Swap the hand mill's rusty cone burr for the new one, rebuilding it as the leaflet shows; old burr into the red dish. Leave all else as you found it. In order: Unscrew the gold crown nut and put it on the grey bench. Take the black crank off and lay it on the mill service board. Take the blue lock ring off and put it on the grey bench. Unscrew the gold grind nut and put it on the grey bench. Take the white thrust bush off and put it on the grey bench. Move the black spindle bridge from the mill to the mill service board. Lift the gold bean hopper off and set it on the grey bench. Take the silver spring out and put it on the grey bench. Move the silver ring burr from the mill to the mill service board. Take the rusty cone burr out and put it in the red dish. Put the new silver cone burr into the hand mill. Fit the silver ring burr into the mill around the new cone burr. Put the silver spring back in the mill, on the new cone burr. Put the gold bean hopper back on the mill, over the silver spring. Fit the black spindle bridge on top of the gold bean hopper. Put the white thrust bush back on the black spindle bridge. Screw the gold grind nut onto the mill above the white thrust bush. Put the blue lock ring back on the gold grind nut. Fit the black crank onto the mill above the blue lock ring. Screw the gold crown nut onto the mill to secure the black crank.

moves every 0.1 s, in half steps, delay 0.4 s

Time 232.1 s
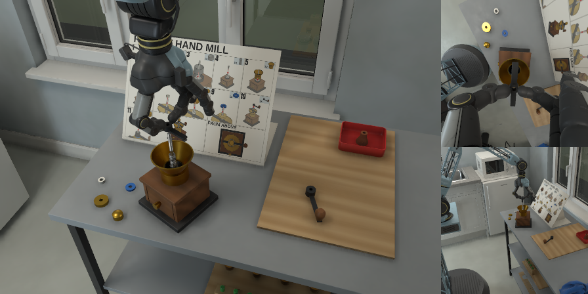C541 R469631420500600500566500575012t500480658i530603673m500516660r470595676e427502330

R500510500
R500508500
R500506500
hold
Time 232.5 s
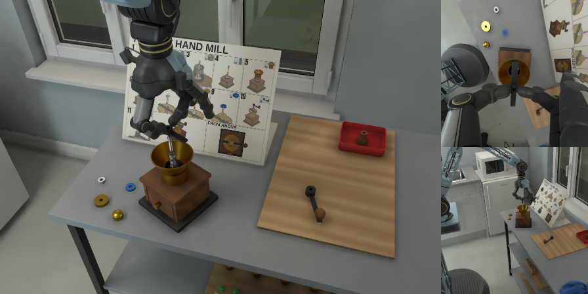C541 R469634420500600500566500575012t500480658i530603673m500516660r470595676e428502331

R500500500
hold
hold
R500508500
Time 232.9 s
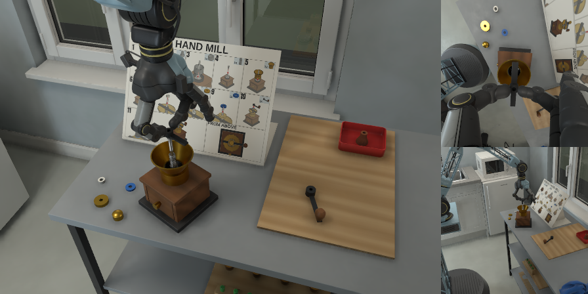C541 R469635420500600500566500575012t500480658i530603673m500516660r470595676e428503332

R500518500
R500532500
R500538500
R502544499
R500542500
R500532500
